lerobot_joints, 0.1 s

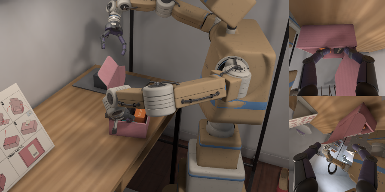R joints 111 19 -123 36 -50 84 -79, 527 -164 283, -11 79 -60, -81 -42 -41, 87, tips 0 -52 146, 0 52 147. L joints 95 39 -113 91 -31 28 -29, 440 124 86, 0 -70 -72, 100 -1 0, 36, tips 0 27 144, 0 -26 145. Torso joints 467. Base. Camera 237 1336 897, 8 -87 -49, -99 -11 3
{"right_j1.pos": 110.9, "right_j2.pos": 18.7, "right_j3.pos": -123.4, "right_j4.pos": 36.5, "right_j5.pos": -49.9, "right_j6.pos": 84.0, "right_j7.pos": -78.7, "right_grip.pos": 69, "right_thumb_x.pos": 0.0, "right_thumb_y.pos": -52.2, "right_thumb_z.pos": 146.3, "right_index_x.pos": 0.0, "right_index_y.pos": 51.7, "right_index_z.pos": 146.8, "left_j1.pos": 95.3, "left_j2.pos": 39.4, "left_j3.pos": -113.5, "left_j4.pos": 90.8, "left_j5.pos": -30.9, "left_j6.pos": 27.8, "left_j7.pos": -28.7, "left_grip.pos": 29, "left_thumb_x.pos": 0.0, "left_thumb_y.pos": 27.4, "left_thumb_z.pos": 144.1, "left_index_x.pos": 0.0, "left_index_y.pos": -25.5, "left_index_z.pos": 144.6, "t1.pos": 466.7, "forward.pos": 0.0, "left.pos": 0.0, "turn_left.pos": 0.0}

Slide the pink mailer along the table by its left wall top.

{"right_j1.pos": 110.8, "right_j2.pos": 18.6, "right_j3.pos": -123.6, "right_j4.pos": 36.3, "right_j5.pos": -49.7, "right_j6.pos": 84.2, "right_j7.pos": -78.5, "right_grip.pos": 64, "right_thumb_x.pos": 0.0, "right_thumb_y.pos": -46.2, "right_thumb_z.pos": 146.3, "right_index_x.pos": 0.0, "right_index_y.pos": 46.6, "right_index_z.pos": 146.8, "left_j1.pos": 95.2, "left_j2.pos": 39.3, "left_j3.pos": -113.6, "left_j4.pos": 90.7, "left_j5.pos": -31.0, "left_j6.pos": 27.6, "left_j7.pos": -28.7, "left_grip.pos": 42, "left_thumb_x.pos": 0.0, "left_thumb_y.pos": 35.5, "left_thumb_z.pos": 145.9, "left_index_x.pos": 0.0, "left_index_y.pos": -34.5, "left_index_z.pos": 146.6, "t1.pos": 466.5, "forward.pos": 0.0, "left.pos": 0.0, "turn_left.pos": 0.0}
